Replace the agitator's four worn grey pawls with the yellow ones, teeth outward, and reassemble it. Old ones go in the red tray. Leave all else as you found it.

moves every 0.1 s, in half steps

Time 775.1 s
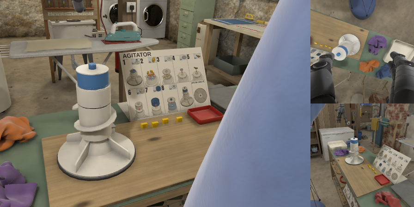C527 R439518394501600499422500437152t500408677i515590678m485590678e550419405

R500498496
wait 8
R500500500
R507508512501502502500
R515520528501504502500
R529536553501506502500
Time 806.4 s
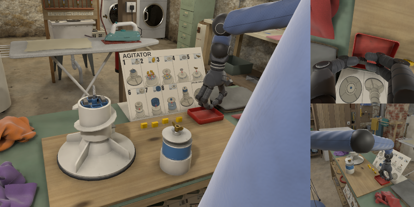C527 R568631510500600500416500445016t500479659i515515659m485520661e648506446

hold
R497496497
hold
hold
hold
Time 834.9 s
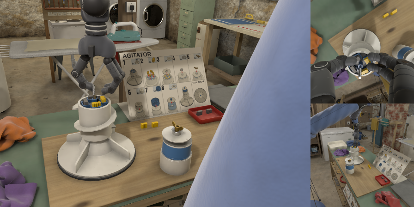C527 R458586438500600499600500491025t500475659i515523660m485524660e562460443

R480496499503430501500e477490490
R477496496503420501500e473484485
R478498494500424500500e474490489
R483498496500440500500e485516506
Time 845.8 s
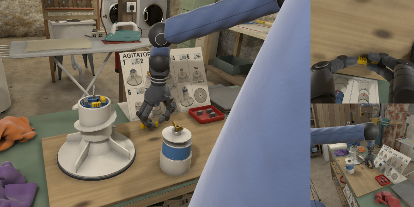C527 R507637477500600500416500446022t500477659i515522660m485521660e604505459

Ri500495500
Rt500503500i500495500m500495501
Rt500500499i500499499m500499500
Rt500501498i500499499m500498499
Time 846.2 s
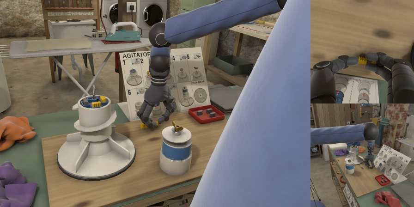C527 R507637477500600500416500446017t500479660i515518660m485519661e604505459

hold
Rt500504498i500498499m500497498
R499486496
R499464496
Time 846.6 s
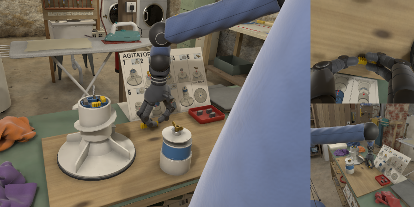C527 R507636477500600500416500446016t500479658i515516659m485520660e604505459

R495438493500490500500m500496499
R489416489500470500500t500503499e503458492
R477412481500448500500e490446491
R469416476499430498500e477446492
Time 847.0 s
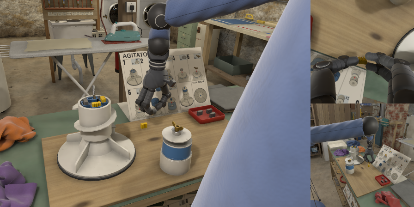C527 R503619474499600500434500425016t500480659i515516659m485520661e605496458

R466424473501418497500e471452492
R463428472501414497500e468452491
R463430472499414498500m500495498e470452490
R463432472499414498500e470452488
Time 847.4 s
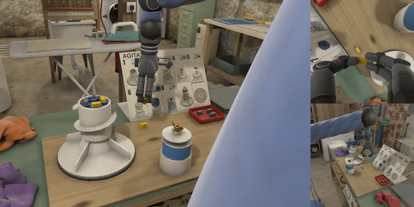C527 R496604469500600500492500400016t500480659i515516659m485520661e599485455

R465430471500414500500e471452486
R465432471500416500500e473452485
R466430473500416500500e470452484
R466430473499414498500e467452483
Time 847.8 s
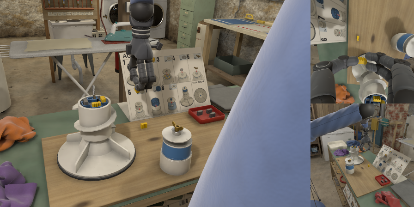C527 R489592464499600500546500411016t500480659i515516659m485520661e594473452

R465432471499414498500e469452480
R462432470500414500500e468452478
R460434469502416499500e466454479
R454438464502416499500e459454477
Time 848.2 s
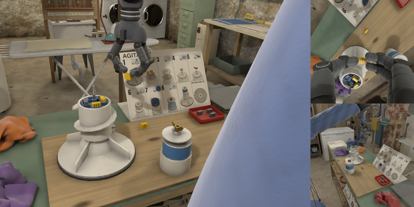C527 R480576457500600500594500465016t500480659i515516659m485520661e587462447

R442450456500414500500e447458476
R430460448500414500500e434462474
R419474437500418500500e421468475
R410488430500424500500m500494497e411476475
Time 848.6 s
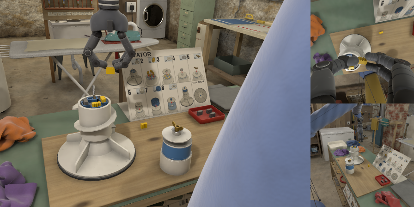C527 R464569446500600500597500526016t500480659i515516659m485520661e573452440

R417508436500436500500
R441528452500454500500
R468546474499474503500
R489556487499490503500
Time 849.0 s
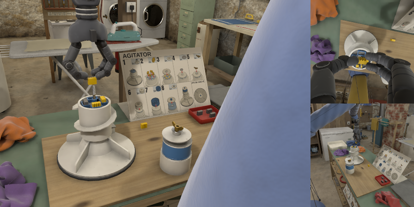C527 R453575438501600500585499553016t500479659i515516659m485520661e558452438

R499556496
R500550496
R499532496
R500514496
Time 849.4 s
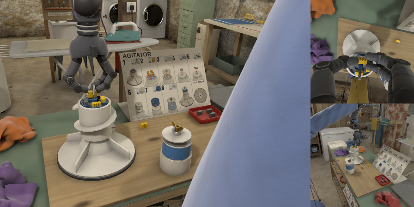C527 R453586437500600499584500554016t500479659i515516659m485520661e556458441

hold
hold
hold
R499498496
R499500496500504500500
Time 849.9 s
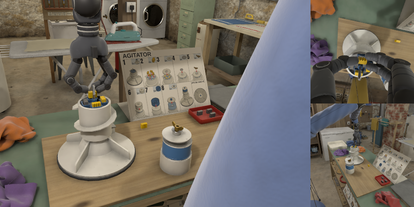C527 R453586437500600500584500554016t500479659i515516659m485520661e556459441

R499504496
R499506498
R500508496
R500510496
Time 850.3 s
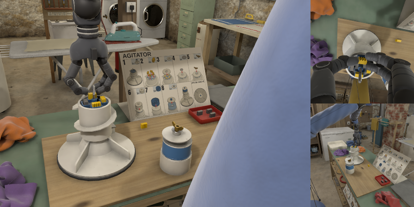C527 R453588437500600499585500552016t500479659i515516659m485520661e556460442

R500508496e492504501
hold
hold
hold
